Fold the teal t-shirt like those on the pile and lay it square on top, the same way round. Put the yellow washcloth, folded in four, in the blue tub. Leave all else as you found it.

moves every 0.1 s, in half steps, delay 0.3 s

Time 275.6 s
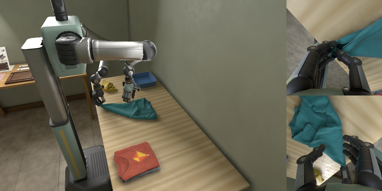C535 R473684503501600500455500410047t500467645i523531647m500531647r477531647e501571449 L408712525500600500594500467000t500506643i523497644m500488647r477497644e423612595

R479520542501464499500t500501500m500499500
R479520542500466500500
R480522543499468501500
R480524543497470500500
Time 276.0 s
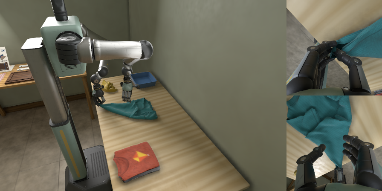C535 R469689513501600500480500402046t500467645i523531647m500531647r477531647e497574460 L408712525500600500594500467000t500506643i523497644m500488647r477497644e423612595

R480528543496470498500
R478530544493472498500e461540552
R478532544493472498500e459558544
R479536542493472498500e455560539
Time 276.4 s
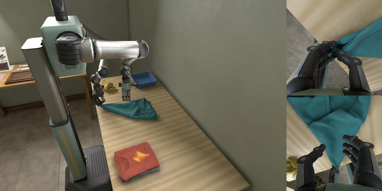C535 R465694523501600498504498400045t500468645i523531647m500531647r477531647e491577472 L408712525500600500594500467000t500506643i523497644m500488647r477497644e423612595

R480536540496474498500e453554538
R480532535496478498500e453546535
R485524528496482498500e459534527
R489516518499486499500e471520522
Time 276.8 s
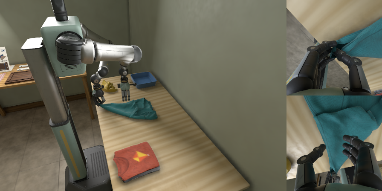C535 R461702532502600492524492403045t500468645i523531647m500531647r477531647e481589481 L408712525500600500594500467000t500506643i523497644m500488647r477497644e423612595

R494508508e485510511
Re496508501
R500498497500500500500
R499498496
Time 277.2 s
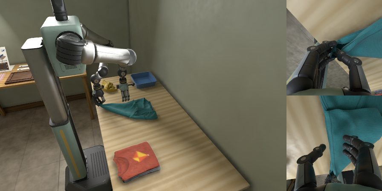C535 R459706537504599491534490407045t500468645i523531647m500531647r477531647e475594485 L408712525500600500594500467000t500506643i523497644m500488647r477497644e423612594

R497500497
R497506497
R497516497e492516500
R500528497e486532497
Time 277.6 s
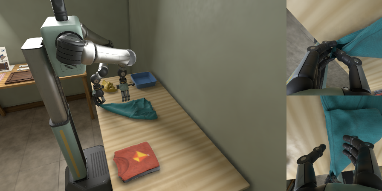C535 R459706537504599491534490407045t500468645i523531647m500531647r477531647e474595485 L408712525500600500594500467000t500506643i523497644m500488647r477497644e423612594

R500536497e482536498
R500536494e480536499
R499530496e482532498
R499524496e484524501
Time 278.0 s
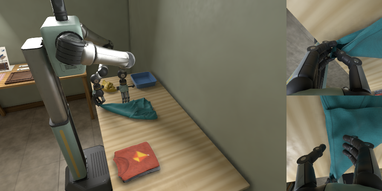C535 R459712537503599490534490407045t500468645i523531647m500531647r477531647e472600485 L408712525500600500594500467000t500506643i523497644m500488647r477497644e423612595

R497518497500500500500e487514501
hold
hold
hold
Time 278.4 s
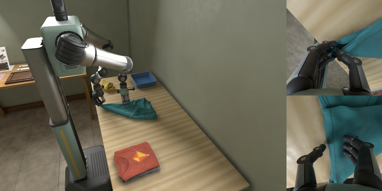C535 R459718537503599490534489407045t500468645i523531647m500531647r477531647e469605484 L408712525500600500594500467000t500506643i523497644m500488647r477497644e423612595

R500500497
Rt500502500i500498500m500498500r500498500
Rt500503500
Rt500501500m500499500
hold
R497500500t500504499i500497499m500497499r500497499
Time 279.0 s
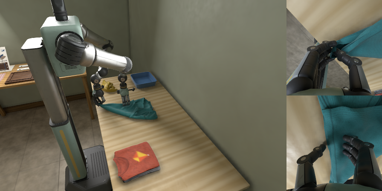C535 R459718537503599490534489407043t500469645i523530647m500530647r477530647e468605484 L408712525500600500594500467000t500506643i523497644m500488647r477497644e423612595

Rt500501500i500498500m500499500r500498500
Rt500502500r500499500
Rt500506499i500496500m500497500r500497500
Rt500503500i500497500m500497500
Rt500501500i500499500m500499500r500499500
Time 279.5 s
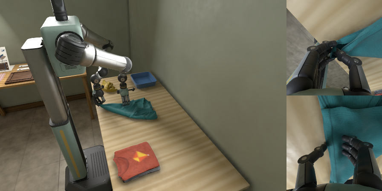C535 R459719537503599490534489407040t500471645i523528647m500529646r477528647e468606485 L408712525500600500594500467000t500506643i523497644m500488647r477497644e423612595

Rt500504499i500497499m500498499r500497499
Rt500500501i500498500m500499500r500499500
Rt500501500i500499500
Rt500505499i500497500m500497500r500497500
Rt500510497i500494499m500494499r500494499
Rt500511497i500493499r500493499
Rt500509498i500494499m500494499r500494499
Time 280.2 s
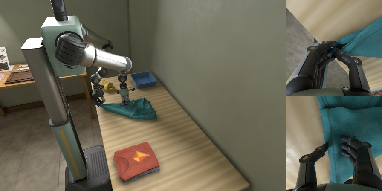C535 R458719537503599490534489407032t500476644i523525647m500526646r477526646e468606485 L408712525500600500594500467000t500506643i523497644m500488647r477497644e423612595

Rt500507498i500495499m500495499r500495499
Rt500505499i500495499m500495499r500495499
R499500499t500505499i500495499r500495499
R497500500m500496499
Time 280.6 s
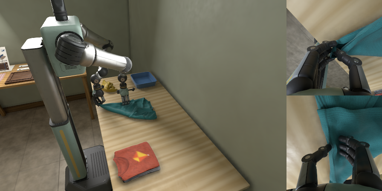C535 R458719537503599490534489407016t500486642i523519646m500520645r477519646e468606485 L408712525500600500594500467000t500506643i523497644m500488647r477497644e423612595

Rt500504499i500496499m500496499r500496499
Rt500504499m500495500
R499498499t500504499i500496500r500496500
Rt500504499m500495500
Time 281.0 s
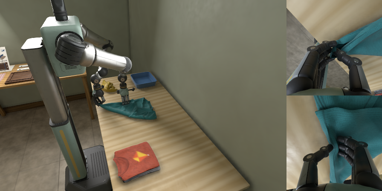C535 R458719537503599490534489407010t500489641i523515645m500517645r477515645e468606485 L408712525500600500594500467000t500506643i523497644m500488647r477497644e423612595

Rt500504499i500496500m500495499r500497500
R499500499t500505499m500494499r500497499
Ri500496499r500496499
R497500500t500505499
Ri500496499m500494498
Rt500505498r500497499
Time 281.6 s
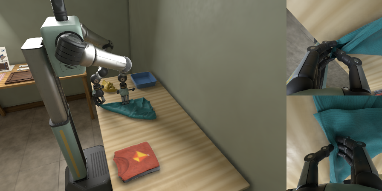C535 R458719537503599490534489407007t500491641i523512645m500516646r477513645e468606485 L408712525500600500594500467000t500506643i523497644m500488647r477497644e423612595

R499502499r500496499
Rt500505498m500494498
R499500499
Rr500497500
Rt500506498
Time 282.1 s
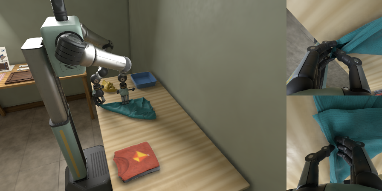C535 R458719538503599490534489407004t500492642i523510645m500514646r477510645e467606485 L408712525500600500594500467000t500506643i523497644m500488647r477497644e423612595

Rm500493499
Ri500497499
Rm500493498r500497499
Rt500506498i500496499m500493498r500496499
Rm500492498
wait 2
R499494496t500507497i500497499r500496499
R499484493504502502500m500492497
R502472487507504502500
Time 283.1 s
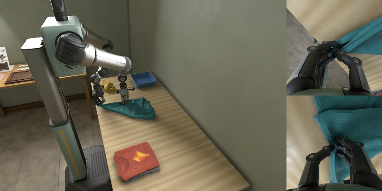C535 R458719538503599490534489407003t500493643i523508645m500514647r477509645e467606485 L408712525500600500594500467000t500506643i523497644m500488647r477497644e423612595

R504462480508506500500m500492497
R501460477507508502500i500498500
R500462476507510502500t500507497r500497499
R501464475504514502500
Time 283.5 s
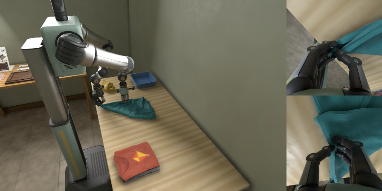C535 R458713536503600494532493405002t500494642i523506644m500513647r477508645e474603480 L408712525500600500594500467000t500506643i523497644m500488647r477497644e423612595

R503466470504516502500
R501468472504514502500r500497499
R500474470504514502500m500491498
R498480474503512503500i500498500
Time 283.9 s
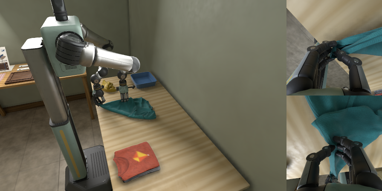C535 R459706531501600498523498403002t500494643i523505645m500513647r477508645e482600472 L408712525500600500594500467000t500506643i523497644m500488647r477497644e423612595

R501486480501508501500
R500490489t500508497m500491497r500497499
Lm500511496
hold
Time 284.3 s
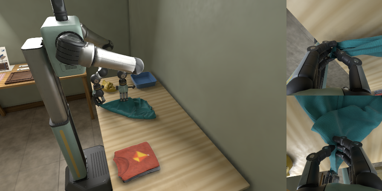C535 R459701526500600500514500401002t500494643i523504645m500513647r477507645e487599465 L408712525500600500594500467000t500506643i523497644m500488647r477497644e423612595

Rt500509496i500498499m500490496r500496499
hold
R499500499500494500500
R499500499500486500500
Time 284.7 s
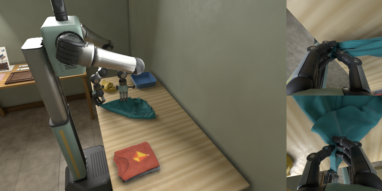C535 R459701526500600500514500401002t500494643i523504645m500513647r477507645e487599465 L408712525500600500594500467000t500506643i523497644m500488647r477497644e423612595

R499502501501476499500
R499504501501468499500
R499508501500464500500
R499510501500464500500
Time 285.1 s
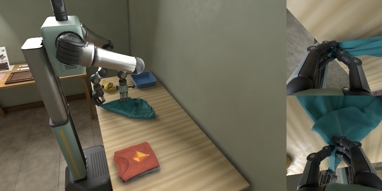C535 R459701526500600500524500403002t500494643i523503644m500513647r477506645e487598466 L408712525500600500594500467000t500506643i523497644m500488647r477497644e423612595

R499512501500464500500
R497514503500464500500
R498516504500464500500
R498518504500464500500
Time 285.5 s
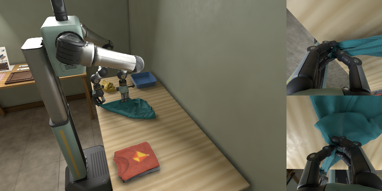C535 R459704527500600500549500413001t500494643i523503644m500513647r477506645e486597468 L408712525500600500594500467000t500506643i523497644m500488647r477497644e423612595

R498524504500464500500
R497528506503466500500
R496532504503468500500
R497532503500470500500
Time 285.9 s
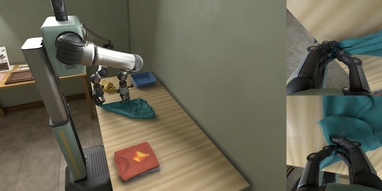C535 R459708528500600500571500429001t500494643i523503644m500513647r477505645e484597471 L408712525500600500594500467000t500506643i523497644m500488647r477497644e423612595

R497528503500476500500
R497520503500482500500
R499510499
hold
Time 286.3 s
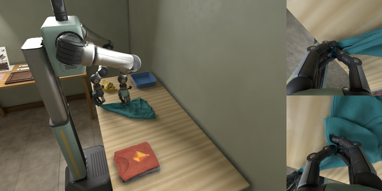C535 R458715530500600500585500447001t500494643i523503644m500513647r477505645e481599474 L408712525500600500594500467000t500506643i523497644m500488647r477497644e423612595

hold
R499500499
hold
hold
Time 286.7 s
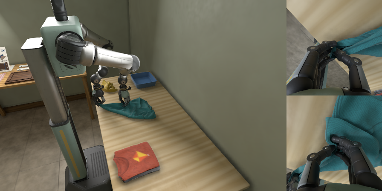C535 R458717530500600500587500450001t500494643i523503644m500513647r477505645e481599475 L408712525500600500594500467000t500506643i523497644m500488647r477497644e423612595

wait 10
R500494497 L499504496500502500500
R500488497t500506497i500501500m500491497r500499500 L499508496t500495498i500499500m500509497r500499500
R500486497t500498500i500506502m500496499r500505501 L499506496t500502500i500493501m500503498r500494501
R499486499t500495501i500507502m500497499 L500502497503500500500t500505502i500493502m500502499r500493502
R497484497t500491502i500509502m500501500r500509502 L500498497t500510502i500490502m500498499r500490502
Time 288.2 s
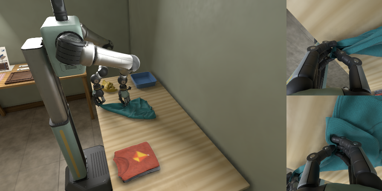C535 R458716530500600500587500450001t500494643i523503644m500513647r477505645e481599475 L408713525500600500594500466000t500506643i523497644m500488647r477497644e422612594

R499484496501502499500t500494502i500504501m500499499r500504501 L500496497500500500500t500507502i500495501m500499499r500495501
R500484497t500492501i500505500m500503499r500505500 L499494499t500508501i500494501m500496500r500494501
R497484500t500497500i500502500m500501499r500501500 L496492498t500503500i500498500m500498500r500498500
R497484500t500496500i500505500m500505500r500504500 L496490498t500505500i500495500m500495500r500495500
